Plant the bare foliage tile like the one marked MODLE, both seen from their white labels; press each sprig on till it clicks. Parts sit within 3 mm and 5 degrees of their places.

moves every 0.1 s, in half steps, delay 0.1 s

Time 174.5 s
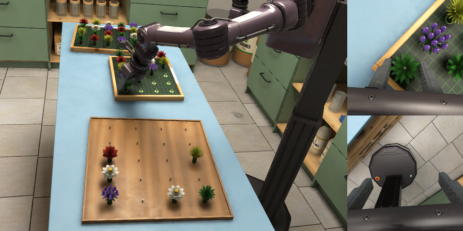C535 R589650628501600500542500591110e627524663 L478687552467591526562500578046e541596476

hold
L504492501500500500513
hold
hold
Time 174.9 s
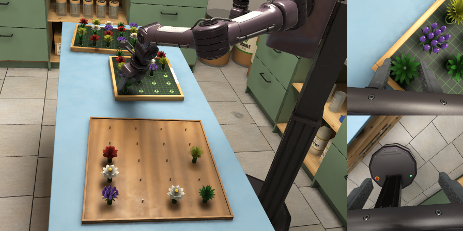C535 R589649628500600500542500591110e627524663 L478687552467591526562500578046e541596476

hold
hold
hold
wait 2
L504498499
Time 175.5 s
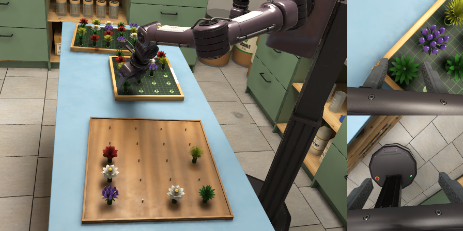C535 R589649628500600500542500591110e627524663 L478686552467590527562500578059e541595476

L502486500
L502470498
L504452486
L505440468
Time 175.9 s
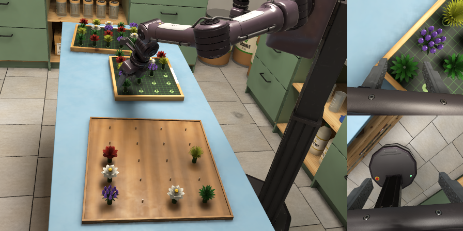C535 R589649628500600500542500591110e627524663 L478681551467591526562500578059e542593474

L508456434
L510480404500502500504
L510494392500504500500
L508498392
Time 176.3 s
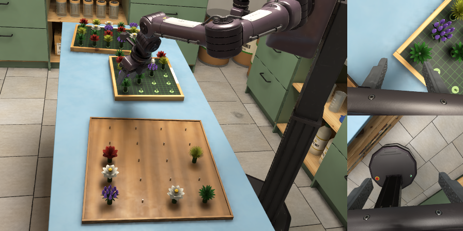C535 R589649628500600500542500591110e627524663 L479674535467591527563500578059e552588462

L508500392500502500500
L509500394500504500500
L509498394
L510498392500502500500
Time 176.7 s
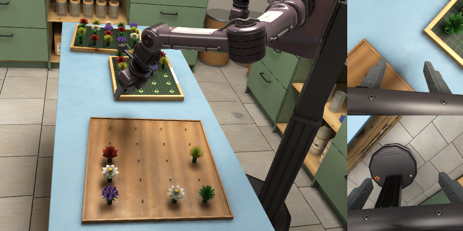C535 R589649627500600500542500591110e627524663 L480674510468591528565500576063e564584452

L508498392500502500500
L510498392498502500500
L509498394500504500500
L509498394
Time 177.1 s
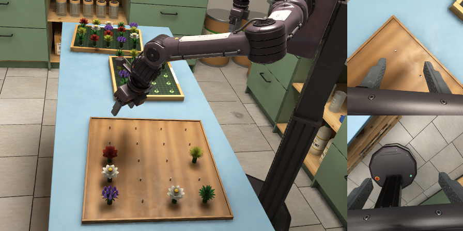C535 R589649627500600500542500591110e627524663 L482674486468591528566500575063e572580448

L509498394500502500500
L509498394498502500500
L509498394498502500500
L509500394500502500500
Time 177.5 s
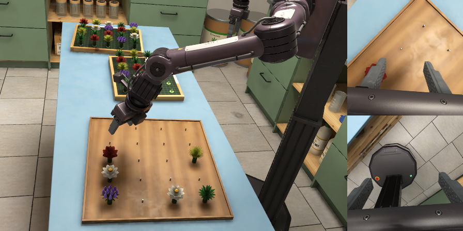C535 R589649627500600500542500591110e627524663 L483674462469591529568500573063e574578447

L509506394500502500500
L507510396500504502500
L507512408
L507514424498502500500
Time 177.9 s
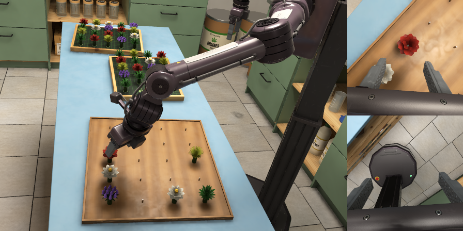C535 R589649627500600500542500591110e627524663 L485676438470590530570500571063e569581449

L506512446498502500500
L505508468
L504502486e484508510
L505498497
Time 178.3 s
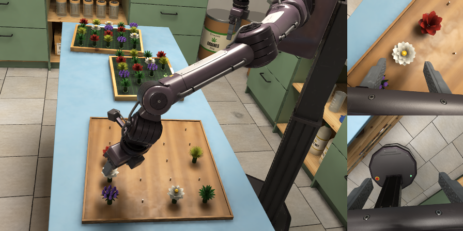C535 R589649627500600500542500591110e627524663 L485679427470591530571500571063e564586452

hold
hold
L497510510500502500500
L487524518
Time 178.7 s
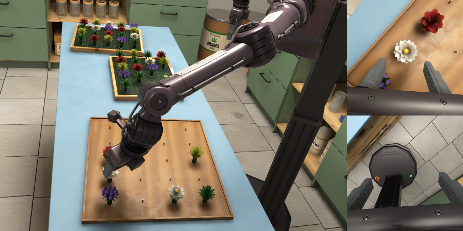C535 R589649627500600500542500591110e627524663 L485679427470591530571500571063e563586453

L482538526500500500500
L482544524
L489536517
L497522508
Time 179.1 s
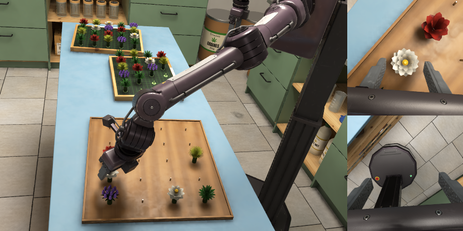C535 R589649628500600500542500591110e627524663 L481688432471591530571500570063e558592457

L501510504
hold
hold
L504496503500500500470
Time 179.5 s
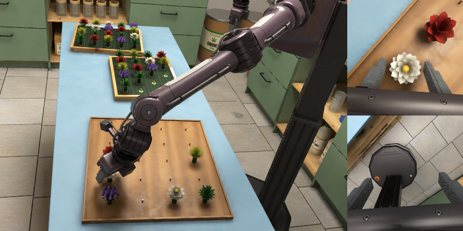C535 R589649627500600500542500591110e627524663 L480690432470591530571500570063e558593458

hold
L504498503
hold
hold
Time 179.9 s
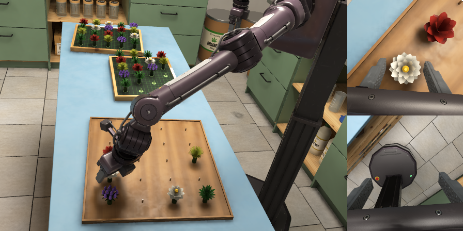C535 R589649627500600500542500591110e627524663 L480690432471591530571500570052e558593458

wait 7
L504496503
hold
hold
hold
L506480503
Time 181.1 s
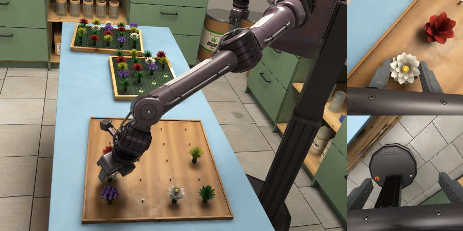C535 R589649627500600500542500591110e627524663 L480690432471591530571500570046e558593458

L506460503
L505436505
L508420515
L516426545
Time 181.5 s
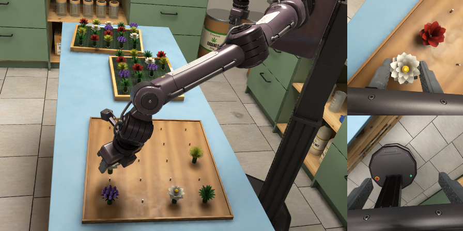C535 R589649627500600500542500591110e627524663 L481677433470591530571500570046e563585453

L522446572500498500500
L525468591
L526488601
L525498605502498500500e532496487
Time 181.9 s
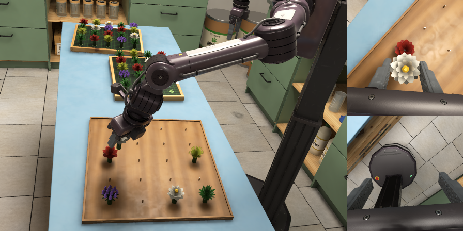C535 R589649628500600500542500591110e627524663 L485670452470591529570501571046e576578446

L527500605
L527498605
L527498603500498500500
L527498603
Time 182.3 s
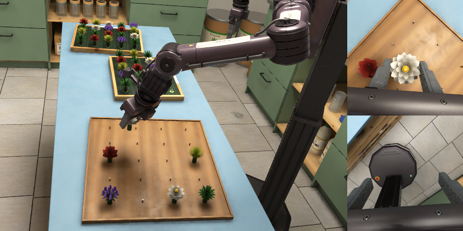C535 R589649627500600500542500591110e627524663 L491670476469591529569500573046e581577445

L527498603500498500500
L527498603
L527498605
L527498603502498500500
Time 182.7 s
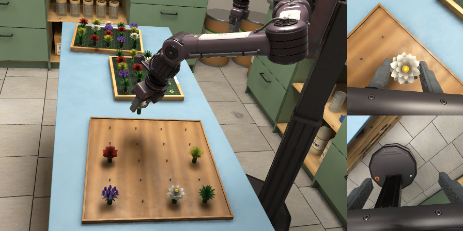C535 R589649628500600500542500591110e627524663 L496670499469591528568501573046e578578445

L527498603
L527498603500498500500
L527498603
L527498603500498500500
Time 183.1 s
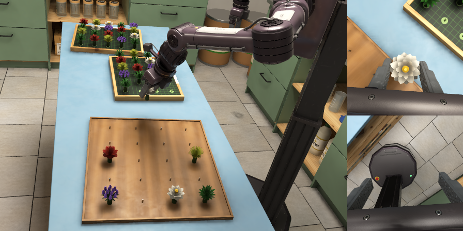C535 R589649627500600500542500591110e627524663 L502670522468591528567500575046e570581449

L527500603
L527500603e431520546
L527498603500498500500e427516556
L525496603
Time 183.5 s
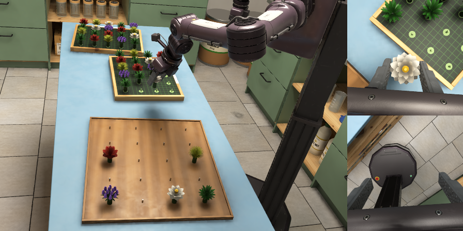C535 R589649627500600500542500591110e627524663 L507670545468591528565500576046e555585459

L527500603500498500500
L527500603
L527498603500498500500e434516591
L527496603
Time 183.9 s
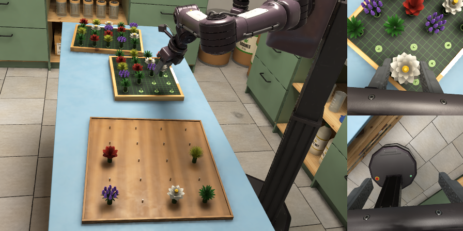C535 R589649628500600500542500591110e627524663 L513671568468591527564500577046e540590477

L528496601500498502500
L525498591
L521498578500498500500
L516498555
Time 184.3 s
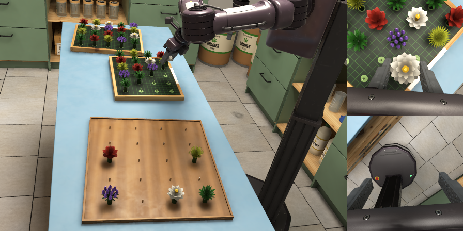C535 R589649628500600500542500591110e627524663 L517670589467591526563500578046e531594497

L513498534500498500500
L508498515
hold
hold
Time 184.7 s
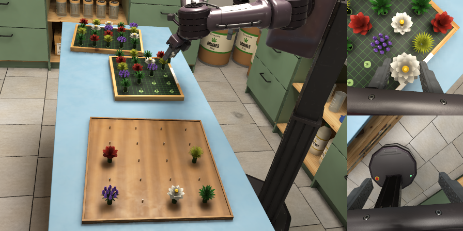C535 R589649628500600500542500591110e627524663 L519670593467591526562500578046e530594503

hold
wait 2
L500500500
L498500498e498494500
hold
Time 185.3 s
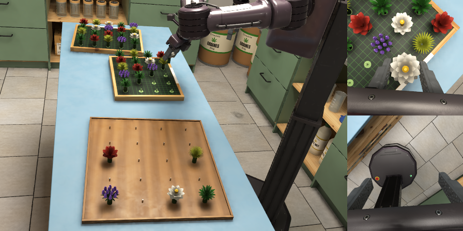C535 R589649628500600500542500591110e627524663 L519671593467591526562500578046e530594503

hold
hold
L502528498
L500554500
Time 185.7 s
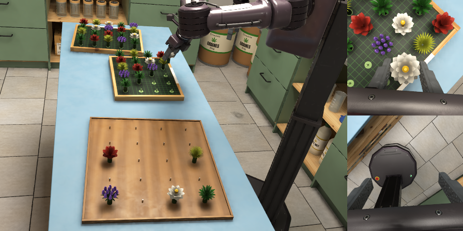C535 R589649628500600500542500591110e627524663 L518671593467591526562500578046e530595503

L500554502
L502544500
L502536498
L504530499
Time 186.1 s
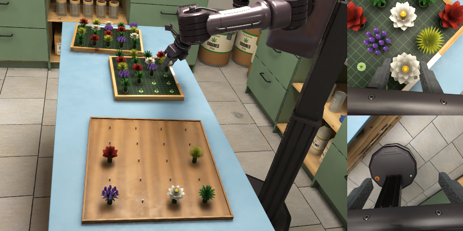C535 R589649628500600500542500591110e627524663 L518683593467591526562500578046e532600503

L504528499e501506506
L504526501
L504528499
L504536499
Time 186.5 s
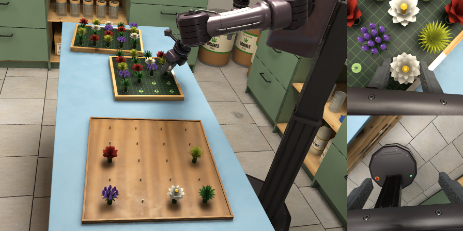C535 R589649627500600500542500591110e627524663 L518687593466590527562500578046e532601504

L504538499
L504532499
L505512497
L505492497
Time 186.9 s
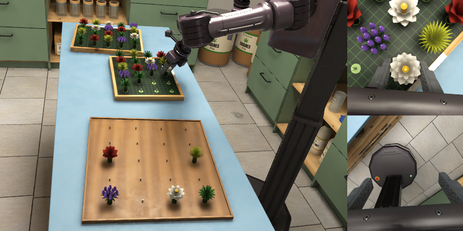C535 R589650627500600500542500591110e626525663 L518688593465590527562501578046e532601503

L506486499
hold
hold
hold
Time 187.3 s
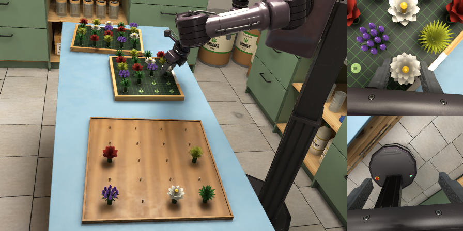C535 R589650628500600500542500591110e627524663 L518687593467591526562500578046e532601503

hold
hold
L504490501500500502513
hold
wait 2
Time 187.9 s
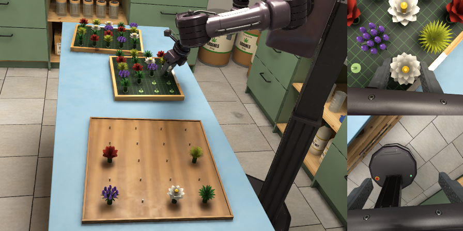C535 R589649628500600500542500591110e627524663 L518687593467591526562500578050e532601503

hold
hold
L500498498
L500486498
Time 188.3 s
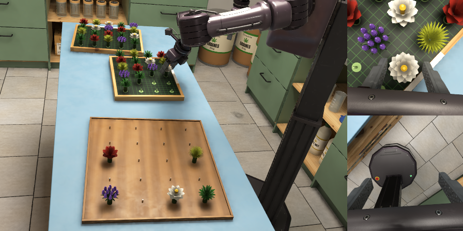C535 R589649628500600500542500591110e627524663 L518686593467591526562500578059e532601503

L501468496
L498450484
L495440465e499468465
L486458433e510468435
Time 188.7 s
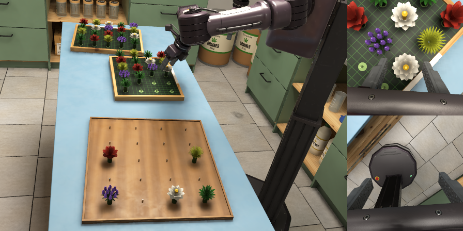C535 R589650628500600500542500591110e627524663 L518678591467591526562500578059e532596499

L479484406500502500504e526476405
L477496394e540482395
L476498391e549482400
L475500393500502500500e556480407
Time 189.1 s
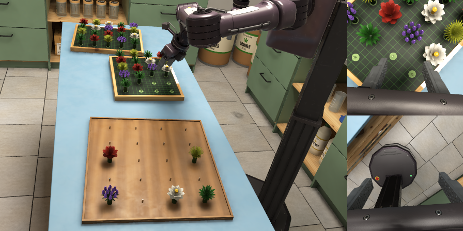C535 R589649628500600500542500591110e627524663 L513674570467591527563500578060e540591477

L477500396500504500500
L479500396
L477498396500502500500
L475498395500502500500
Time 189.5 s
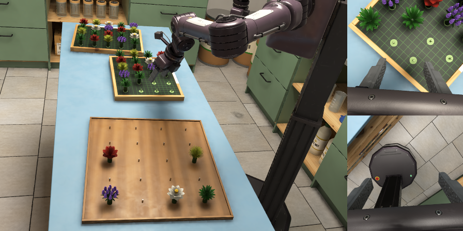C535 R589649628500600500542500591110e627524663 L507674546468591527565500576063e555586459

L477500394500502500500
L477500396500502500500
L475498395500502500500
L477498396500502500500
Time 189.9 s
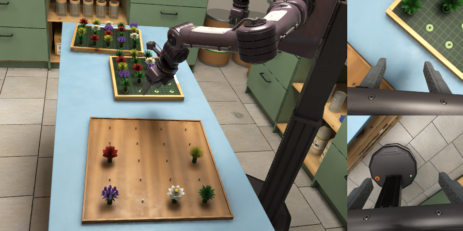C535 R589649627500600500542500591110e627524663 L501674523468591528566500575063e569581449

L479498396500502500500
L477498398500502500500
L477498398498502500500
L477498396498502500500e515500492
